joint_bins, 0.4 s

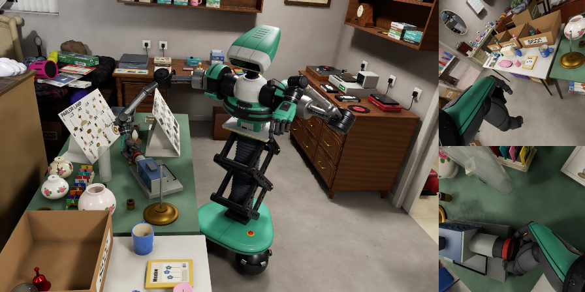R joints 93 71 -116 71 140 -55 35, 496 -382 798, -16 88 -45, 56 -30 -77, 28, tips 14 17 124, 15 75 125, 7 45 63, -10 42 56, -22 42 51. L joints 92 74 -48 112 80 -94 34, 479 325 1145, 0 0 -100, -100 -1 0, 37, tips 15 -11 124, 15 -83 126, 6 -43 74, -10 -40 66, -21 -39 60. Torso joints 228. Base. Camera 1626 725 1701, -77 -43 -46, -52 85 8

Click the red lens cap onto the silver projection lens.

128 125 129 130 126 131 133 34 128 130 128 128 126 128 128 128 128 128 128 128 128 128 128 128 128 128 127 128 129 127 99 128 128 128 128 128 128 128 128 128 128 128 128 128 128 128 128 128 128 128
